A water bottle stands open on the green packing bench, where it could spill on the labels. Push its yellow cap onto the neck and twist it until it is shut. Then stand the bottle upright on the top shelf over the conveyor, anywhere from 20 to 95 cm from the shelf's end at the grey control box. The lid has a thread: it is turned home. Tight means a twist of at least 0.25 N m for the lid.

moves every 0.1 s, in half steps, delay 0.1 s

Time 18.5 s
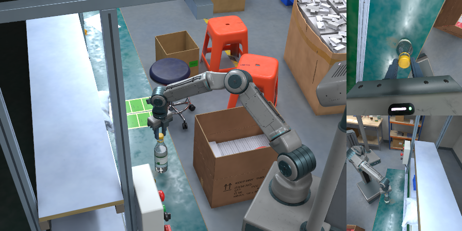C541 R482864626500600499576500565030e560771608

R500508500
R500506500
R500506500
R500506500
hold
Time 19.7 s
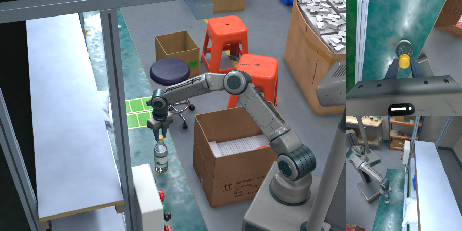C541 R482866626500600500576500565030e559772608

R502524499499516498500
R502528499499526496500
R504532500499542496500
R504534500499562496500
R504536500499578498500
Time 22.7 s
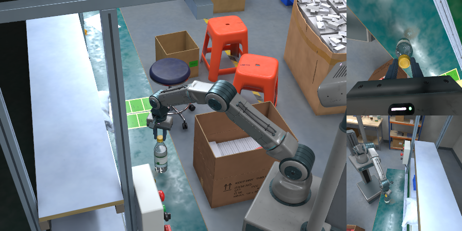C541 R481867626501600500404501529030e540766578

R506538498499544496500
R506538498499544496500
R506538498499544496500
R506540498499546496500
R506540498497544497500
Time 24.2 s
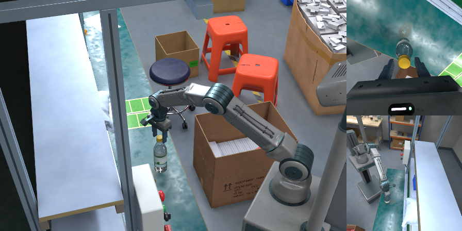C541 R481868626501600500426501567060e538767575

R503496501498504505512
R503490501495512515500
R508484503491520527524
R512478504485528538500
R517484506480534547508
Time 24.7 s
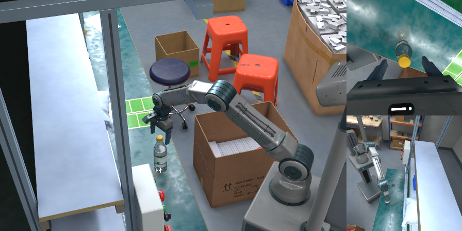C541 R481866626491600497431496573096e542762577

R524496508473538551500
R531512507469536553504
R536522509469534553500
R538534509469530551500e610526620
R535544508469524551500e608558627
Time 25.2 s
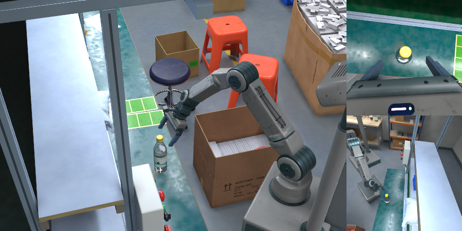C541 R487866628448584485460491591108e564754596

R528550506472516550500
R524550506479510545500
R519544503483506539500
R512536502488504530500
R507526502491502521500
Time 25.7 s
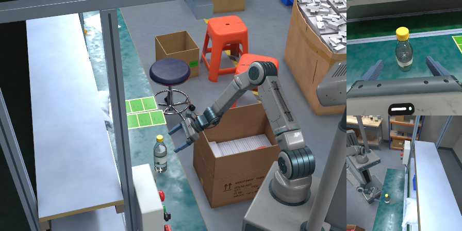C541 R494877630417553480476499597108e586772623

hold
hold
hold
hold
R486516497498500507500
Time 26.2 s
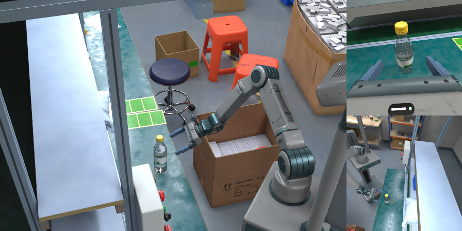C541 R495880630413544479477500597108e590780627

R467532492497500514497
R450546487495500521500
R441548487497500520500
R438542486498500516488
R438532486497500510483
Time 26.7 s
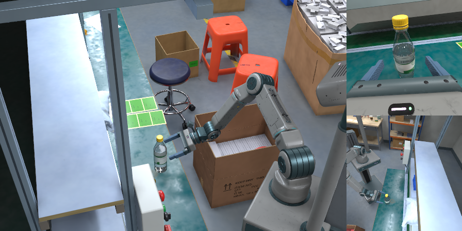C541 R486888628408533478477500597105e586795631

R450522487
R464514491
R481506497
R493502498
hold
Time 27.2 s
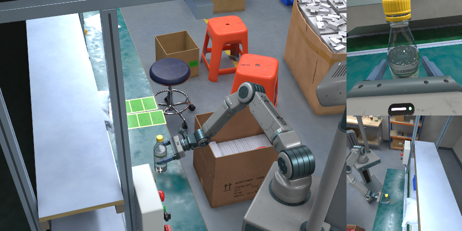C541 R475893625407528478477500597088e579804631

R500500500500500500465
hold
R500500500
hold
hold
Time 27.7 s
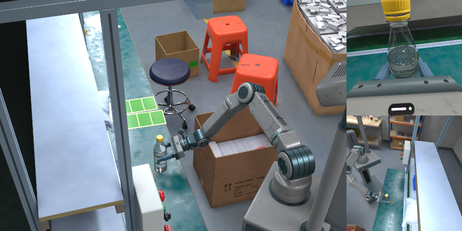C541 R475893625407528478477500597060e579805631

hold
R500478500500500500494
R500452500
R499414498
R500390496
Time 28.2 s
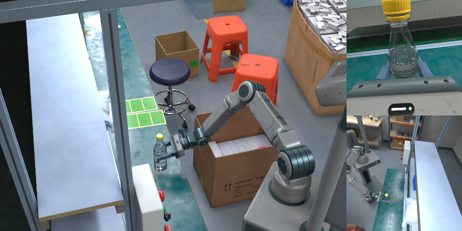C541 R475889625407529478477500597058e580801630

R498372490
R497366482
R493364472
R491366467
R491366461501500502500
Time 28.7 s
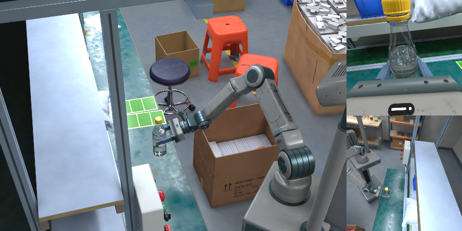C541 R474859622407529478477500597058e585775624

R492368458e526406445
R492368458
R493368460
R490368459
R489368457
